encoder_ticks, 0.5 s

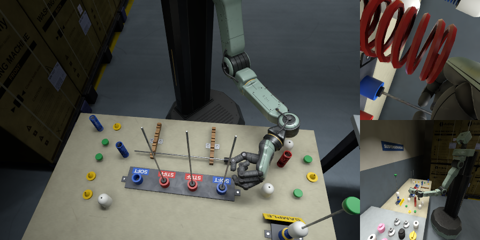R joints 13 18 78 -78 -73 2, 555 -369 126, -53 -81 -25, 83 -55 5, 2, tips 22 41 128, 24 72 131, 8 52 89, -13 49 79. Torso joints 578. Base. Camera 712 -630 888, -48 28 -83, 60 79 -8
2201,2252,2935,1160,1215,2066,2,22,41,128,24,72,131,8,52,89,-13,49,79,578,0,0,2048

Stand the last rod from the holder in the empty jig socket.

2247,2181,3150,1400,1167,2004,2,22,41,129,24,71,131,8,52,90,-13,49,79,578,0,0,2048
